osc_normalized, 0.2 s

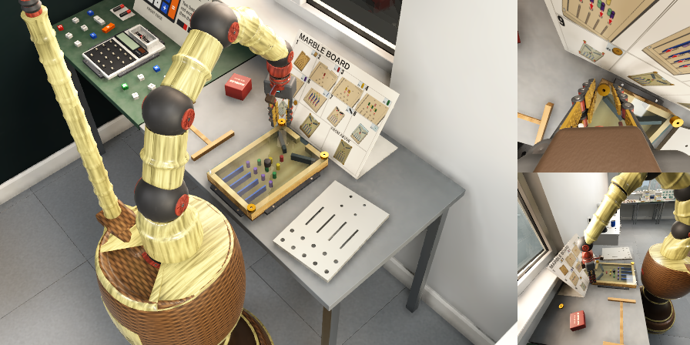R 605 162 63, 1 0 -100, 41 -91 0, 33. Camera -386 -840 1499, 42 48 -77, 71 -70 -5

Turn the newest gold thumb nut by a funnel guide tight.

[0.001, 0.003, 0.001, 0.000, 0.002, 0.672, 0.50]
